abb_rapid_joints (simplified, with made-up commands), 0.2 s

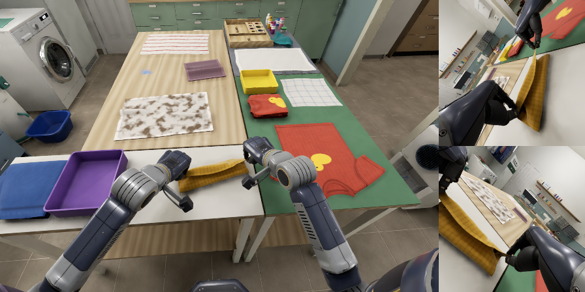R joints 62 16 -75 112 16 -57 -5, 511 -121 79, 35 6 -94, 86 38 35, 0, tips 14 39 125, 17 51 126, 6 45 63, -10 43 56, -22 42 51. L joints 65 27 -94 119 12 -67 8, 458 95 80, 29 5 -96, -82 52 -22, 0, tips 15 -39 125, 17 -52 126, 6 -45 63, -10 -43 56, -22 -41 51. Torso joints 623. Base. Camera 110 -4 620, 65 -3 -76, -5 -100 0
T_ROB_R: MoveAbsJ [62.2,15.6,-75.5,111.5,16.0,-57.1,-4.5], v10, fine, tool0;
T_ROB_R: g_MoveTo 0.0;
T_ROB_R: Set_thumb [14.4,39.2,125.1];
T_ROB_R: Set_index [17.2,51.4,125.7];
T_ROB_R: Set_middle [6.5,44.8,62.9];
T_ROB_R: Set_ring [-10.1,43.1,55.7];
T_ROB_R: Set_little [-22.1,42.0,50.7];
T_ROB_L: MoveAbsJ [64.8,27.5,-93.7,119.4,11.5,-66.5,7.6], v10, fine, tool0;
T_ROB_L: g_MoveTo 0.0;
T_ROB_L: Set_thumb [15.2,-38.9,125.3];
T_ROB_L: Set_index [17.3,-52.0,125.9];
T_ROB_L: Set_middle [6.4,-45.2,62.5];
T_ROB_L: Set_ring [-10.0,-42.9,55.8];
T_ROB_L: Set_little [-21.8,-41.5,51.2];
Set_torso [622.9];
Set_base [0.0,0.0,0.0];

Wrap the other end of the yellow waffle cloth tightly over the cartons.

T_ROB_R: MoveAbsJ [73.5,8.1,-82.1,112.5,16.1,-54.6,-13.2], v300, fine, tool0;
T_ROB_R: Set_thumb [16.8,61.8,116.1];
T_ROB_R: Set_index [20.5,29.4,115.9];
T_ROB_R: Set_middle [6.5,44.3,63.2];
T_ROB_R: Set_ring [-10.4,42.5,55.8];
T_ROB_R: Set_little [-21.4,41.2,51.4];
T_ROB_L: MoveAbsJ [70.2,25.7,-100.4,120.5,7.7,-64.6,7.8], v150, fine, tool0;
T_ROB_L: Set_thumb [17.6,-62.9,115.4];
T_ROB_L: Set_index [20.3,-30.2,116.2];
T_ROB_L: Set_middle [6.4,-45.0,63.1];
T_ROB_L: Set_ring [-10.4,-42.5,55.9];
T_ROB_L: Set_little [-21.1,-40.6,51.7];
